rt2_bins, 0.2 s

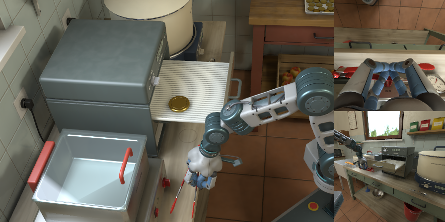R 531 -203 93, 21 -16 -97, 98 5 20, 3, tips 0 -11 155, 11 0 155, 0 11 157, -11 0 156. Camera 1002 530 1326, -33 -61 -72, -82 56 -10

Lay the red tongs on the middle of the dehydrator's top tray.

0 124 145 157 125 136 111 255 128 128 128 129 128 128 127 128 128 128 129 128
